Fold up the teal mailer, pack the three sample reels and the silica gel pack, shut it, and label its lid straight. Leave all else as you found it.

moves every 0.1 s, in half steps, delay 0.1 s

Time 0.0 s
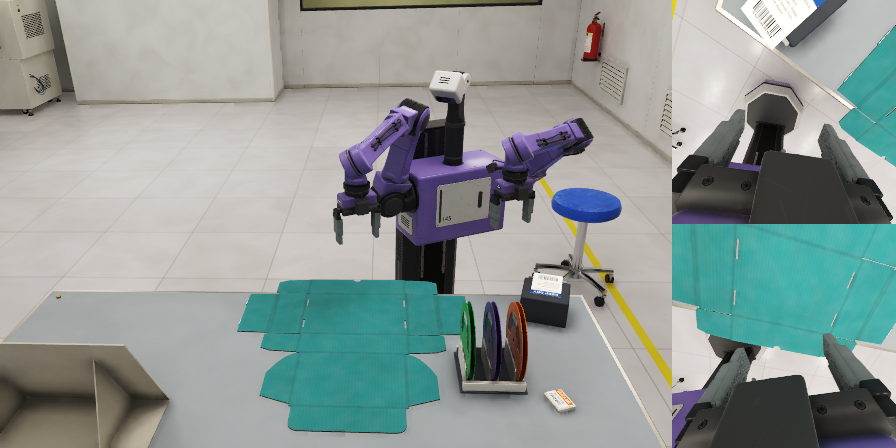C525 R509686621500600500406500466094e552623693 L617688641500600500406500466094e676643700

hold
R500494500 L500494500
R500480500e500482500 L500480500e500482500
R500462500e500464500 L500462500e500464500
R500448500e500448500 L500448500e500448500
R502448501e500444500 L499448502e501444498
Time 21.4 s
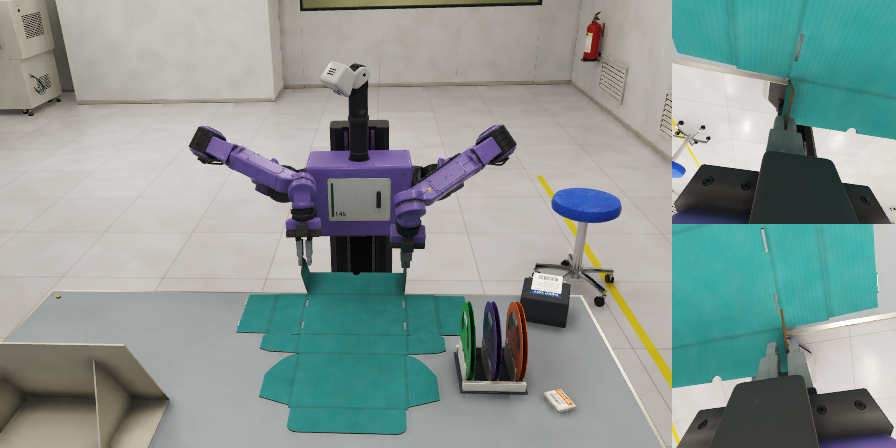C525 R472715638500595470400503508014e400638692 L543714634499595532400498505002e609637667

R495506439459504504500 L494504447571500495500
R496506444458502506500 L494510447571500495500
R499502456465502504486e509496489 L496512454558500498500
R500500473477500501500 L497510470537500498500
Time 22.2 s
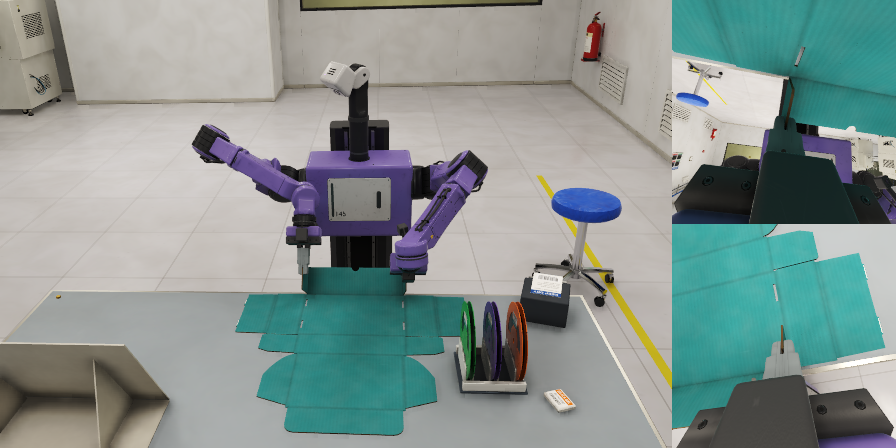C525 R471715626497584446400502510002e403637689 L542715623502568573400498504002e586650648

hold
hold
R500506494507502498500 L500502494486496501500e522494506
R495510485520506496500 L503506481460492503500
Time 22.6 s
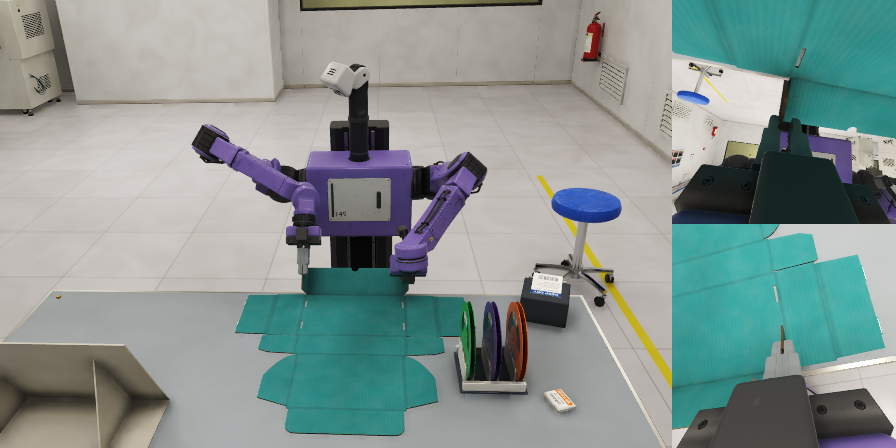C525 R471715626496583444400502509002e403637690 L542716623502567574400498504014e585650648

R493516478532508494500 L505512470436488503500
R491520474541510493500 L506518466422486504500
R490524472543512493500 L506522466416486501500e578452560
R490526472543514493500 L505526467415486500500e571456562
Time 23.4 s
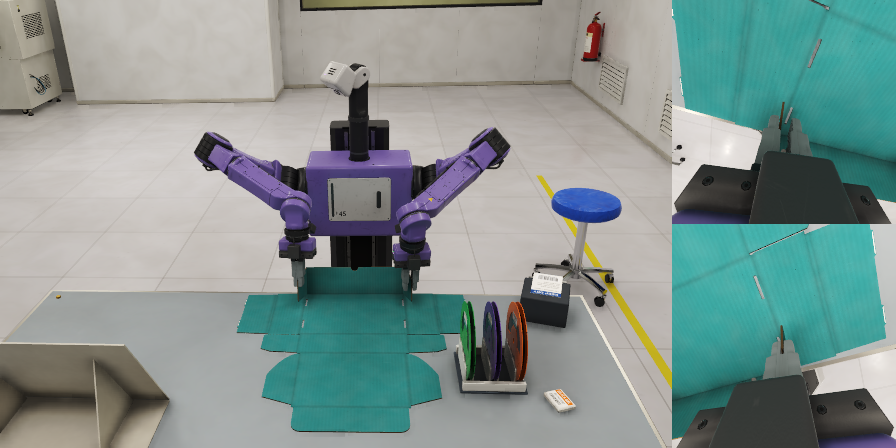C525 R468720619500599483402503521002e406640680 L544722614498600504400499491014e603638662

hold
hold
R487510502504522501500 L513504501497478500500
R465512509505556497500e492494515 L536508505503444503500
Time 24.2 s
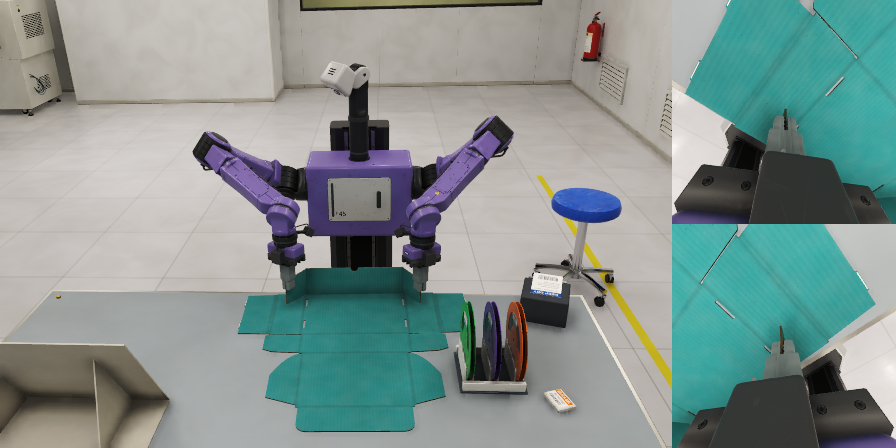C525 R460723621502600492422506562003e405640682 L553723615497600493414494449003e608632671

R460514558524620503500e520458528 L549510551522378493500
R473510558532620506500e538454512 L539506553530380490500
R482508545550602512500e555464474 L525506541548396481500
R490508520572576515500e577488421 L513506519569420476500
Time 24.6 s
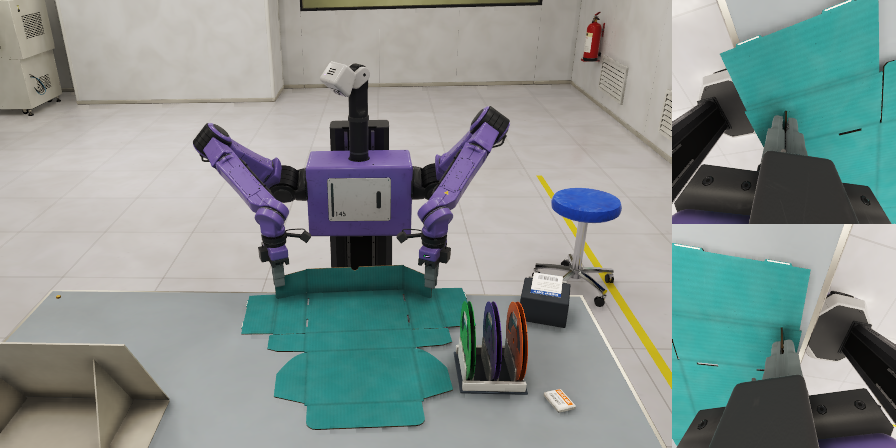C525 R453725630502600504474496596003e404636688 L561725623499600505460504408006e606627677

R497512495593548512500e595524371 L502514494590448473500
R503520476608528507500e613566338 L494520476606468476500
R508520473595514501500 L488518471594484484500
R514514481561506497500 L485512481563492492500
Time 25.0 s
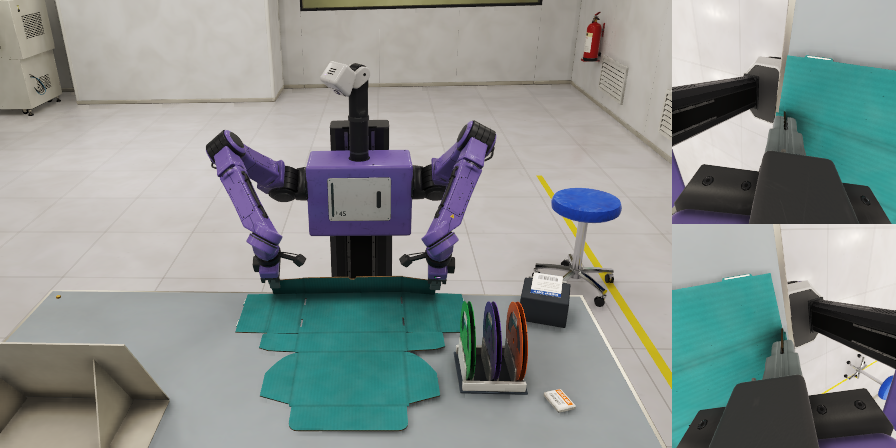C525 R450726630503586551503449586002e417637673 L563727622504586551491551414003e594633662

hold
hold
R514500502501500498500
hold
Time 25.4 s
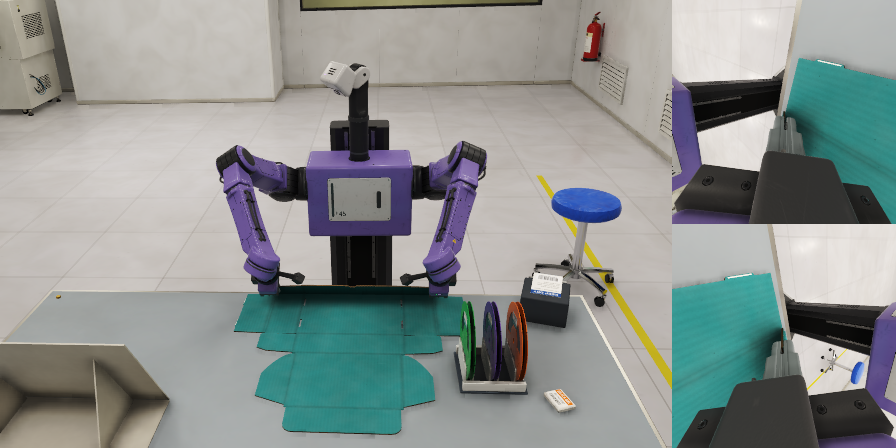C525 R450728628504575566504434575002e425645661 L563728621505575566494566425002e586643651

hold
hold
R507500501 L477498501
R500500500 L470498501
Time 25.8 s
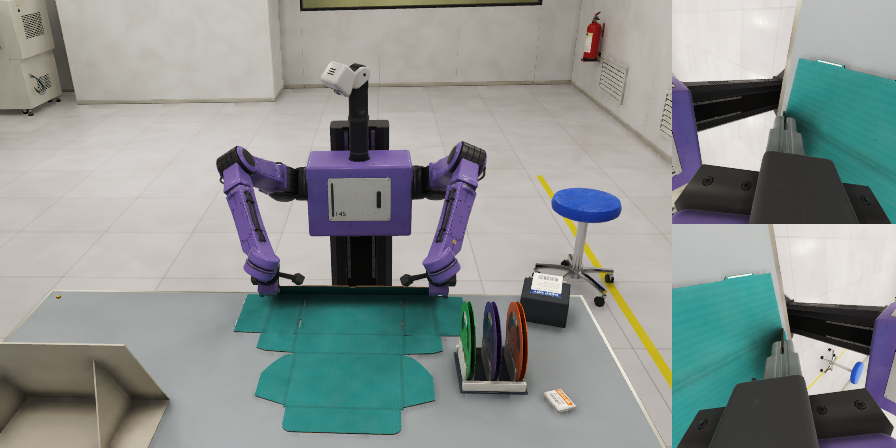C525 R450728628504574567503433574002e425645661 L563728621505575566494567426002e586644651

R487500499 L457498500
R479500497 L448498499
R470500498 L440498498
R469500496 L438498498e474512490
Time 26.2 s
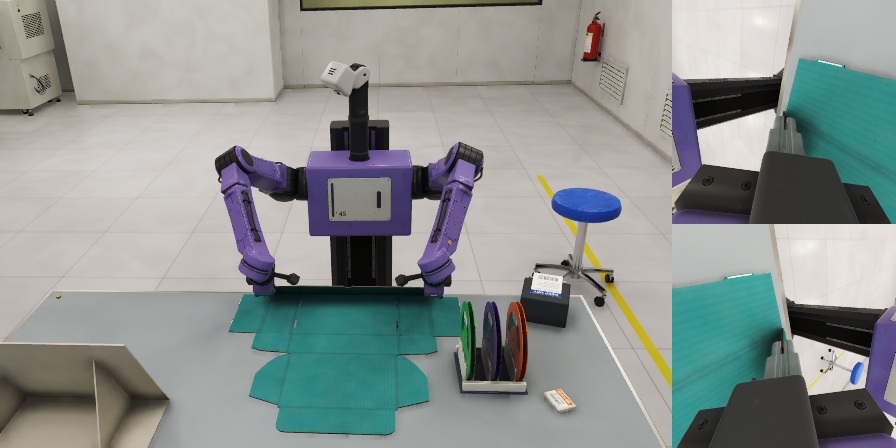C525 R446728628504574567503433574002e424646661 L559728620506575566494567426002e584644651

R473500498 L445498499e477512490
R483498498494498500500 L453498502496500505500
R494492510465498501500e450466557 L465492512468502506500
R503486521431494500500e415438615 L475484523433506510500
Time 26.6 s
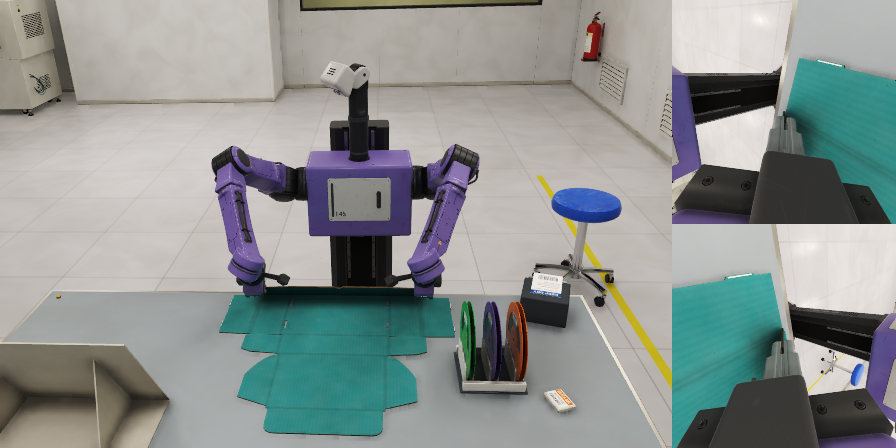C525 R440728627504575566504434575002e422646663 L553728620505576565494566425002e581645650

R510482530404488501500e391436660 L482478532406510513500
R512482529396478497500e392458671 L484476531399520515500
R521488503413452490500e413494629 L479482506416546520500
R529492473435422489500e437522572 L473488476439574518500
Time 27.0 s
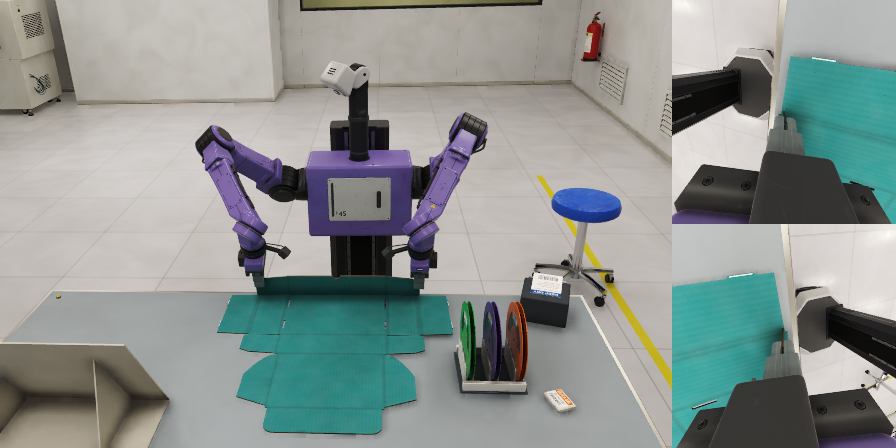C525 R439725632500597523499477597002e407637683 L552725624503597523485523404002e589628666

R538492451457402491500e462534520 L463492457460596513500
R546492442469394496500e478532489 L451492449471604509500
R553492443480392498500e495526466 L440490450480608504500
R559492448489392501500e511520451 L433490455489608501500
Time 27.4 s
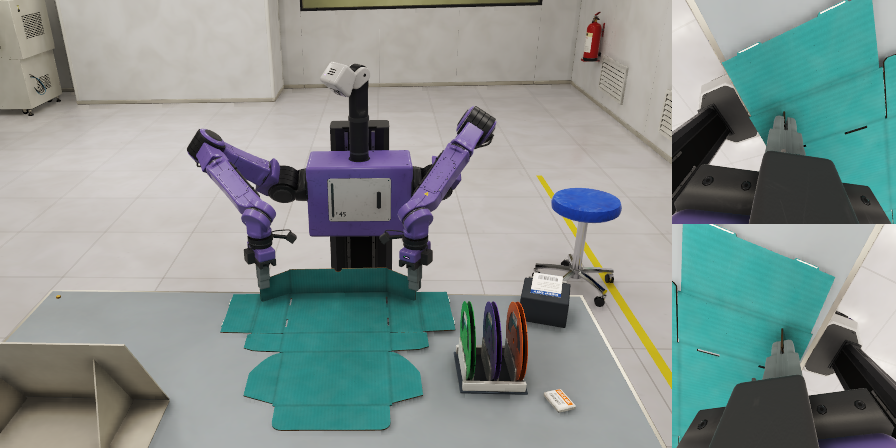C525 R443724625498600498447501585002e399641691 L547724618501600498436499423003e595625672

R566494452495390503500e520518443 L428494461494610498500
R571496459498388506500e526516440 L426496467495610496500
R577498469498388506500e528516444 L423498478497612495500
R580498482500386506500e528516447 L422498492497612495500
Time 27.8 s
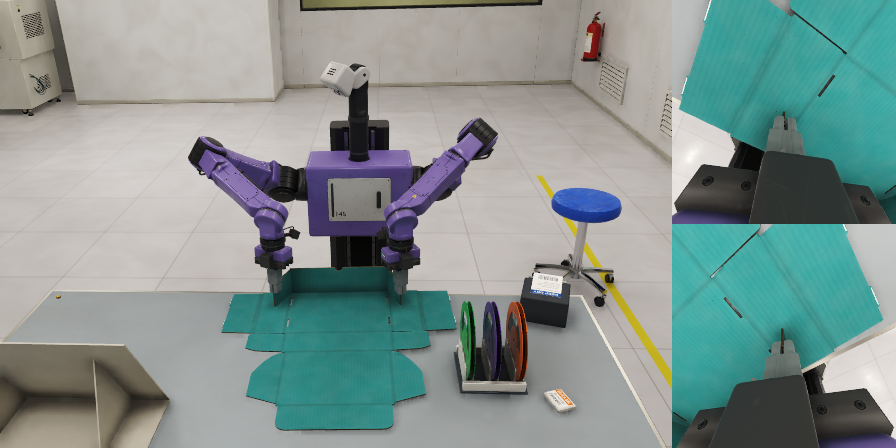C525 R453723617499600493407502538002e401644683 L536723612500600494403499475002e595631664

R579500495502386507500e528516450 L421498505500612494500
R577502506503386508500e527516454 L423500515500614494500
R574504519505386507500e524516460 L429502526501614496500
R570506529505386507500e520518465 L436502537501616496500
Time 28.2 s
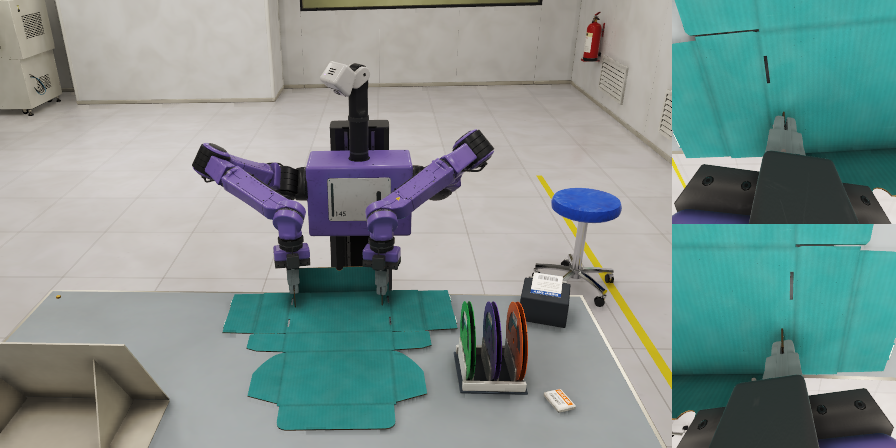C525 R466723616500600493403498476002e405647675 L524723613500600494407502536002e591637657

R562506541506384508500e515520471 L445502548501616496500
R554506550505382510500e510520477 L451502556501618496500
R544508560505382510500e502522483 L463502563501618496500
R532508563503388508500e496522489 L473500564502614494500
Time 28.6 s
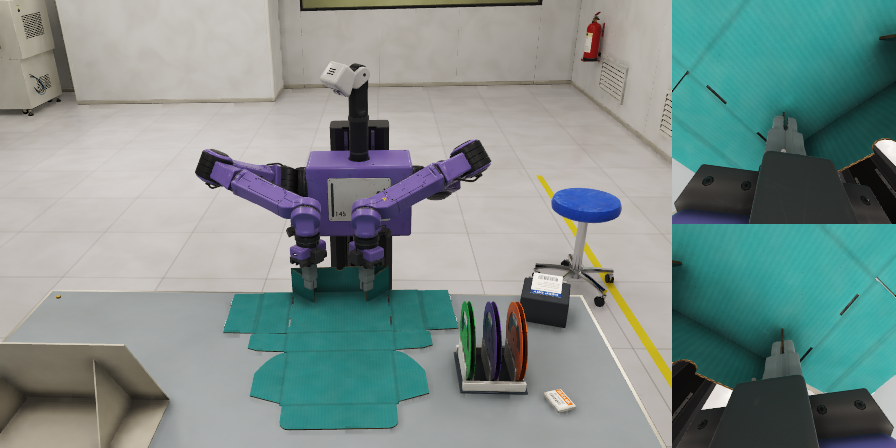C525 R477723623501600495435497424002e407649671 L514724620499600495445504584004e589643653

R517508547503416508500 L486500549501584496500
L498500530501550496500
R495506512
hold
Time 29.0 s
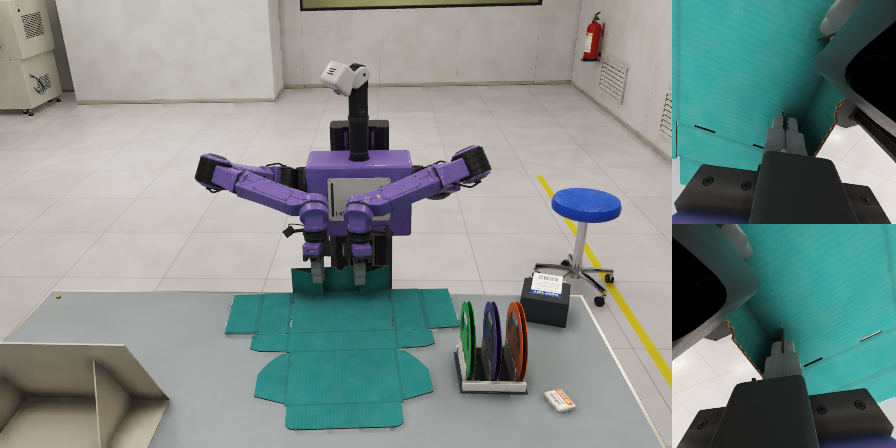C525 R482724630502600496472497404002e407652669 L510724628498600496484504599005e589646650

hold
hold
hold
R487504497500502506500 L511498496500500497500
R482504484498522509500 L515496483497478495500
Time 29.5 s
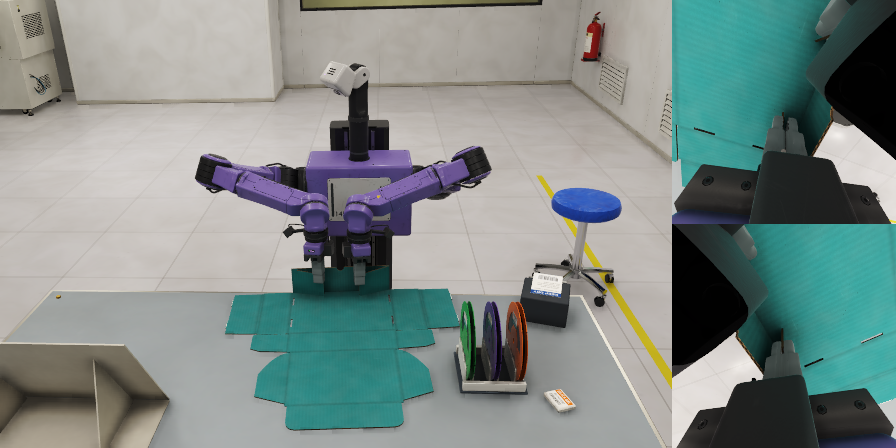C525 R482724630502600496474497404002e407652669 L510724628498600496486504599005e589646650

R474502469496550510514 L521496467495450493511
R459498456492584512500e520468504 L534492452491418492500e480464520
R453488451492608509500e520462510 L539486446490392494500e480456525
R445472454492622503500e510458522 L551472449491380498500e489452533
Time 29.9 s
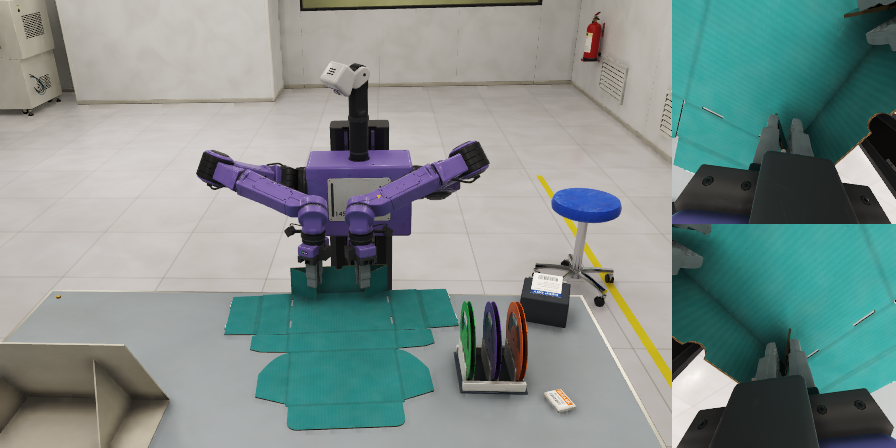C525 R478724625497600494447494416016e408650669 L513724623503600493458507590016e588643652

R438452464493624499500e500456537 L557454457495376503500e506448542
R433432479494618492500e484458555 L563432470496382510500e526444552
R429420490495608488500e469466566 L570420481498392514500e544448560
R413436490499580486500 L586434477501418514500e567470551
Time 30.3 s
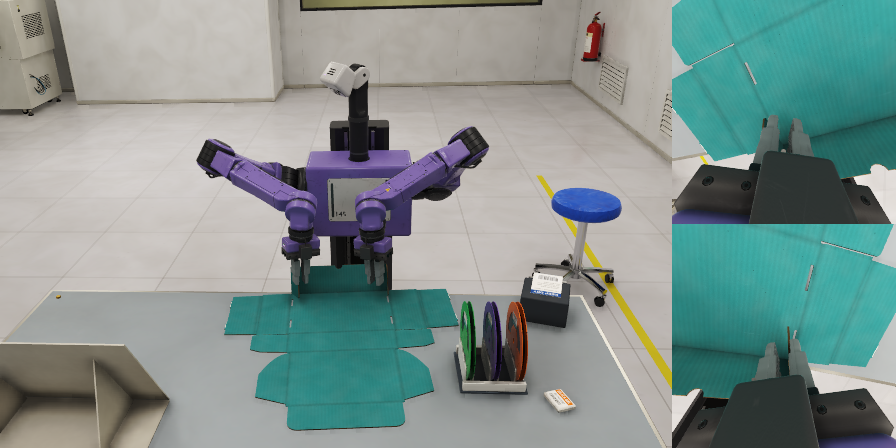C525 R468716620494600494406493468016e409643674 L522716616505600493411508544016e588635658

R394460484503552484540 L603460471504448514540e582496537
R379482474506532487540 L616482458508470512540e588518524
R373496469509520487540 L622496452509480511540e588530518
R375514467508516488540 L619514453509484511540
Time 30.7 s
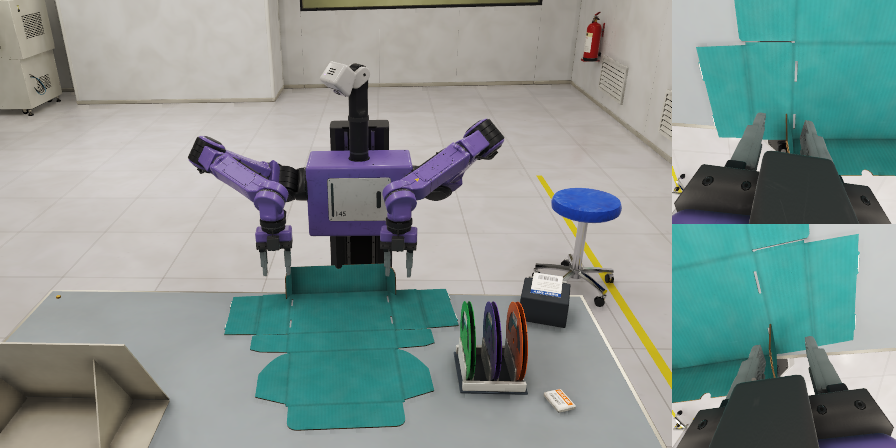C525 R451709617501600496400501498058e400644684 L539709611499600496401499515057e600633665

R383534469506514490533 L612534454508486509538
R402568470504510493500 L594566457505490507500
R423594470 L571594459e533552478
R441616470 L553616461e521558467
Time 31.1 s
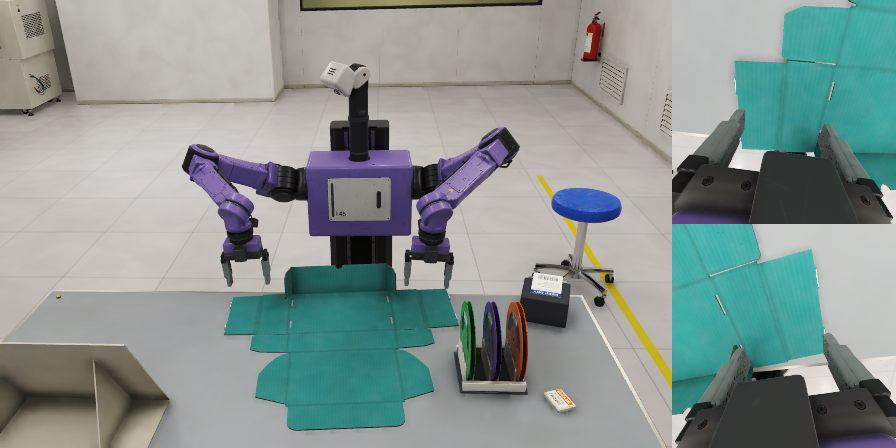C525 R433715612507600499400507506094e394651688 L556715604493600500400493507094e611639666

R457618473 L539618468
R473590482 L524588479500500500500
R487552491 L512550489
hold
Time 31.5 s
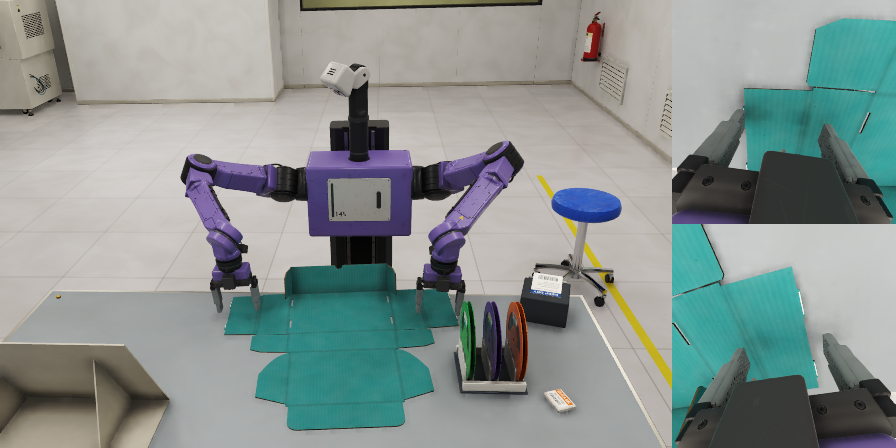C525 R427732608508600500401508507094e392658685 L562732599493600501400493507094e614647661

hold
R500500500
L500500500
R501484498500496500500 L502484507500496500500
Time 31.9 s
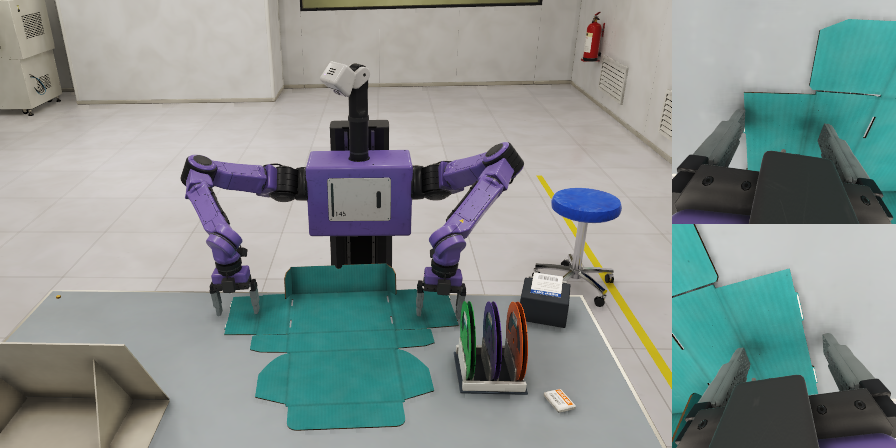C525 R426734608507600499400507506094e392658684 L562733598493600500400493507094e614648660

R501456498500490500500e500494503 L504454517500490500500
R505450494500486500500 L508446534500486500500
R512472489500486500500 L513466552500486500500
R515506486 L515502556500490500500
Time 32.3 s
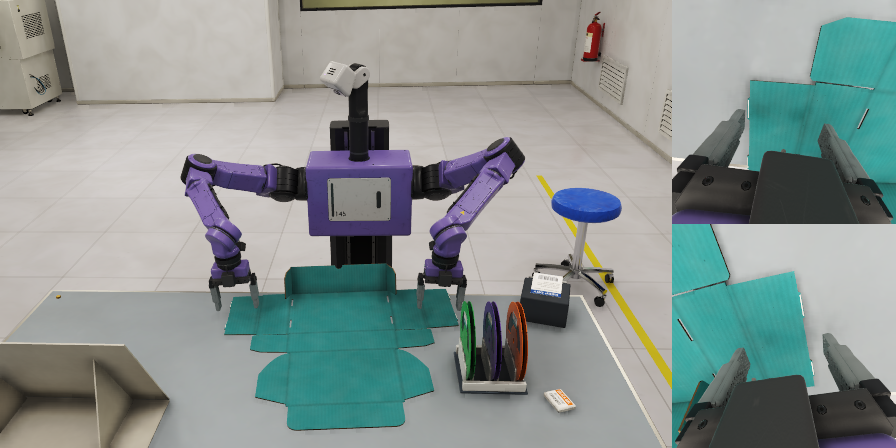C525 R426728607507600499400507501094e392658684 L563727602493600500400493502094e615646663

R513534488502494501500 L511534542e524508515
R507546492 L507550522e514518499
R503550497500498500500 L502554510e503520487
R500540500 L500544503e498516487
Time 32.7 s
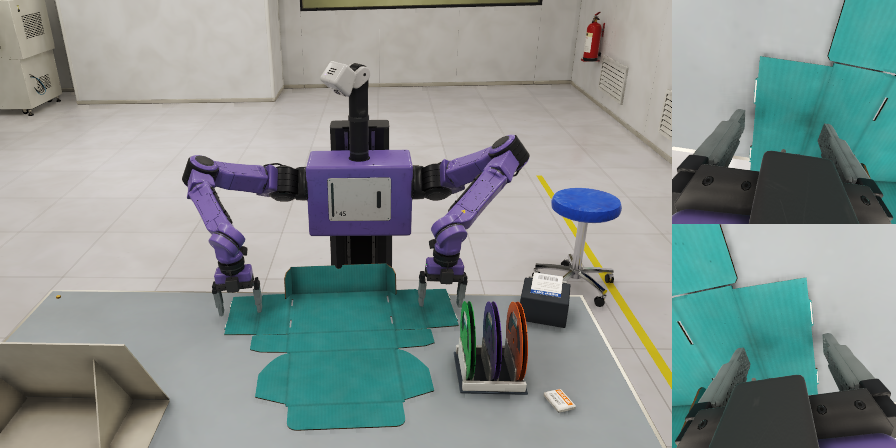C525 R428732605507600500400507498094e394658681 L564732608493600499400493498094e619645667

Le498510490
R506510502 L493512502
R517502502 L483502501
R523502501 L477502501
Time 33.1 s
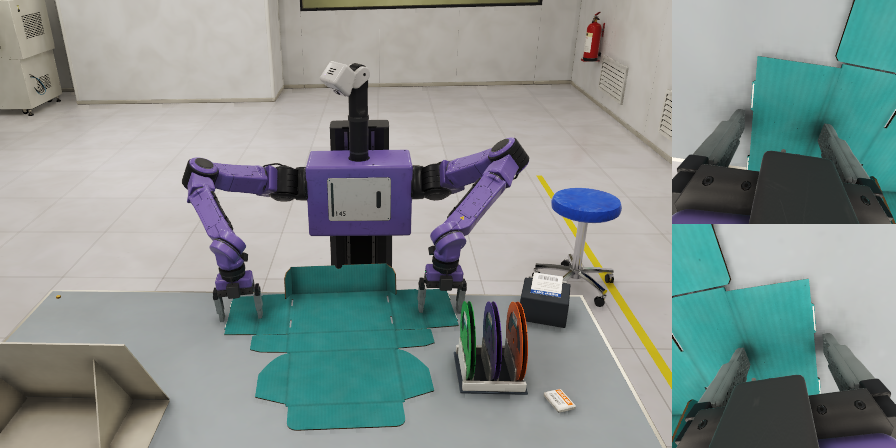C525 R429736605507600500400507497094e394659680 L564736608494600499400494499094e619647666

L479502500502498501500
R510494498 L486494498
R507478498 L491478498
R511458499 L489458498
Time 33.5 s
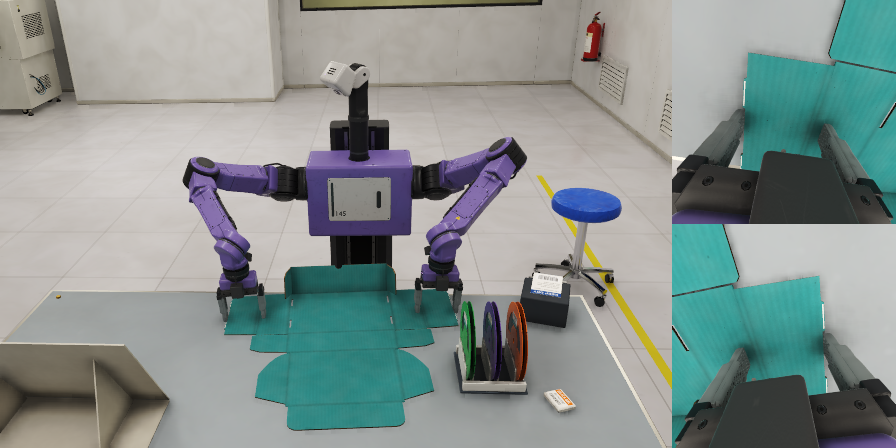C525 R431736605506600500400506498094e395659679 L562736608494600500400494498094e616646664

R518444500 L483444498
R527440502e507482504 L473440500e494482510
R536444502 L466442499
R541452502 L459450498
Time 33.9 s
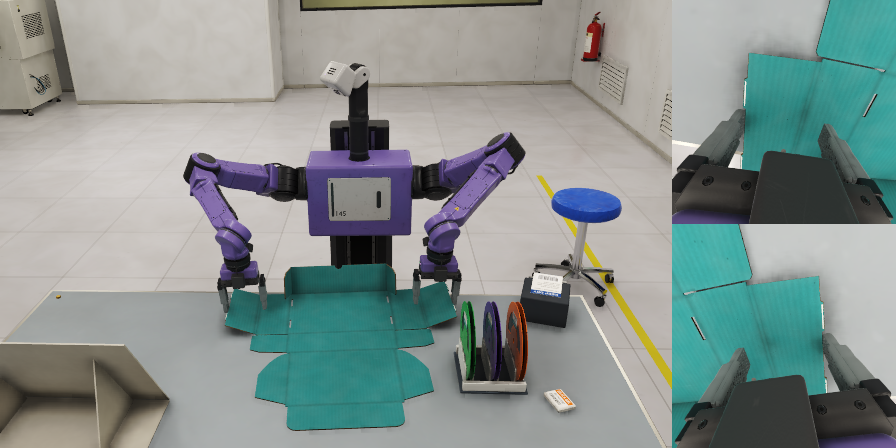C525 R433728606506600500400506498094e396656680 L560728608495600500400495498094e616643666

R548458500 L453458499
R552466501 L449466498
R554476499 L448476499
R550484501 L452484497
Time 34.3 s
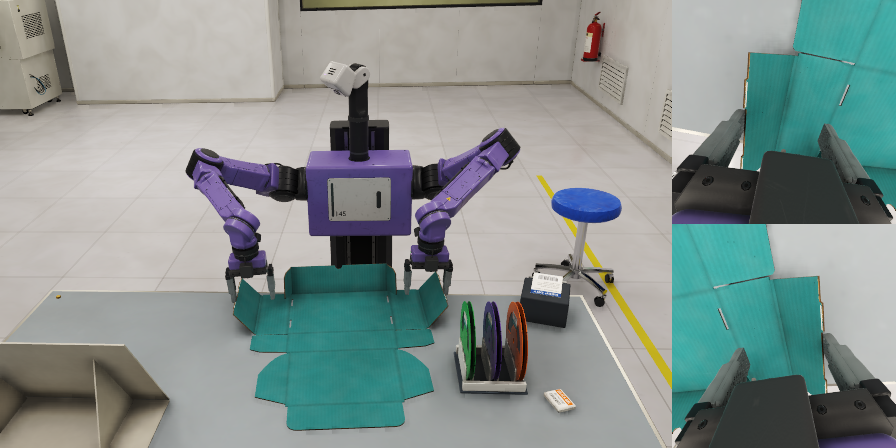C525 R439721606506600500400506498094e398652680 L554721608495600500400495498094e612640666

R545488500 L454488497
R536492502 L463492500
R523496501
R494504500e493510502 L506504500e513508501
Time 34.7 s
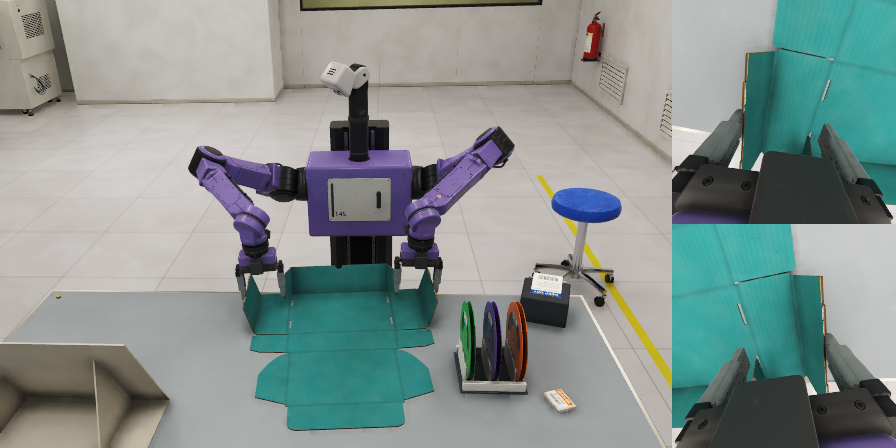C525 R446719606506600500400506498094e401649678 L547719608494600500400494498094e607638664

R459518498e477522511 L543518500e539518510
R430532497e467532519 L568532501e555526516
R422546498e466536521 L578544502
R432528483e482526505 L569528486
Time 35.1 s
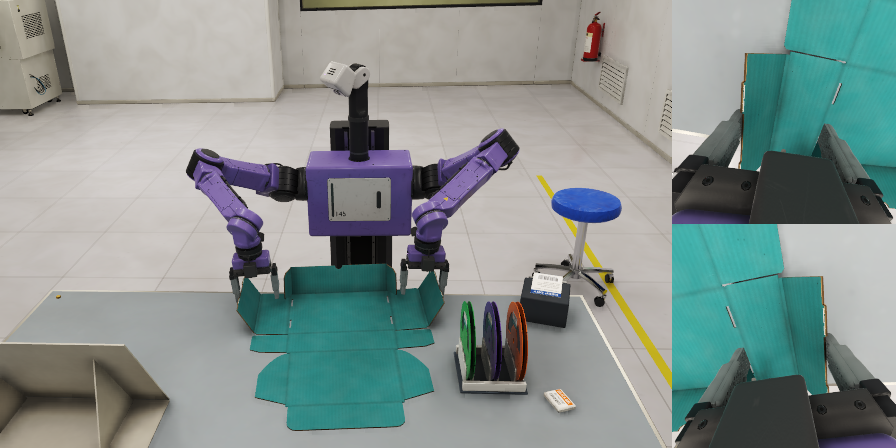C525 R439722606507600500400507498094e399652679 L553722608493600500400493498094e611640665

R453486453e510506482 L551484454
R478454419e544490450 L525454420
R508450390e574488421 L496452393
R533468377e596498403 L472470377
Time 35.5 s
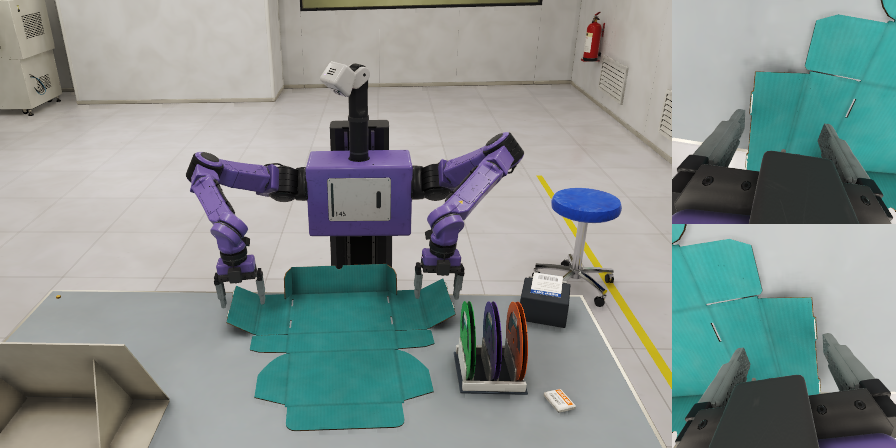C525 R432720598507600500400507498094e399654677 L561720600493600500400493498094e615643665

R551490372e611518392 L455490370
R565518387 L443518383
R574550413 L433552409
R569576443 L437576442
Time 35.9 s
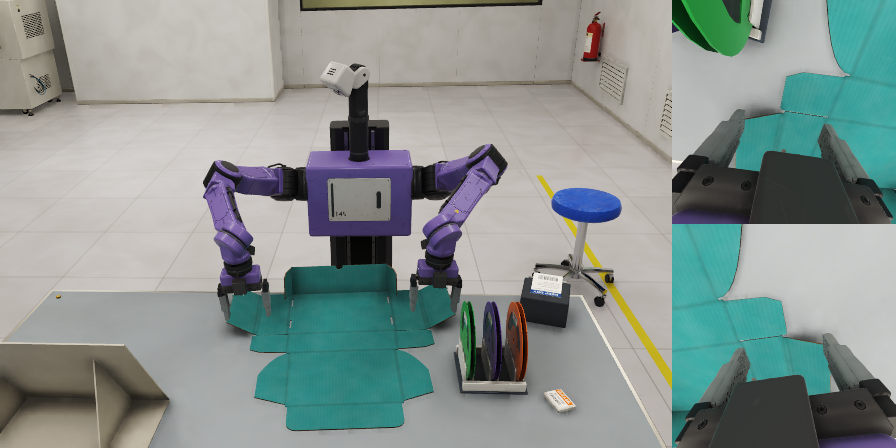C525 R440719578507600501400507498094e415656661 L554719581493600501400493498094e600647654

R553588467 L450588466
R531576482 L468576482
R515548492
R507522498 L491524498
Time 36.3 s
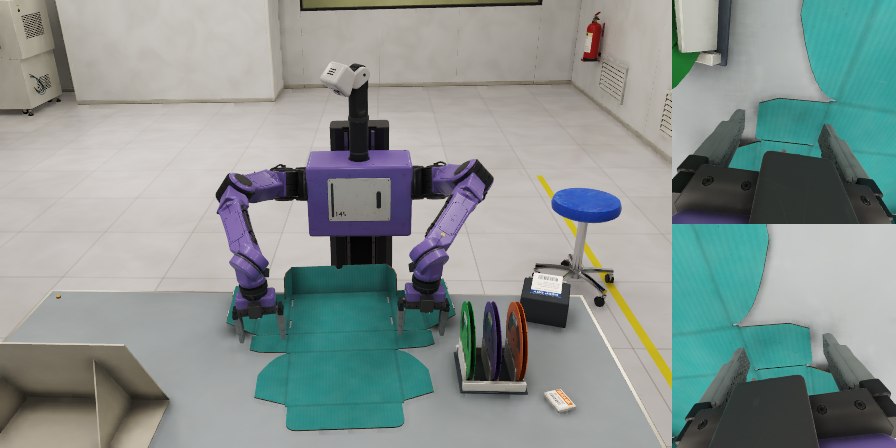C525 R448732573507600501400507497094e424663653 L547732575493600501400493498094e590655646

hold
hold
hold
R498514499 L501512496
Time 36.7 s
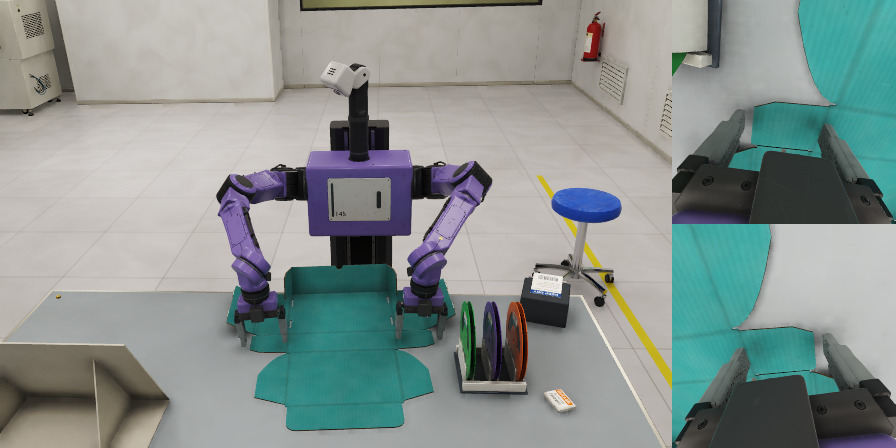C525 R448733573507600500400507497094e425664653 L546733574493600500400493498094e589656645

R498524499 L501522496
R498524499 L501522496
R501514498 L498514496
R511504499 L489504498
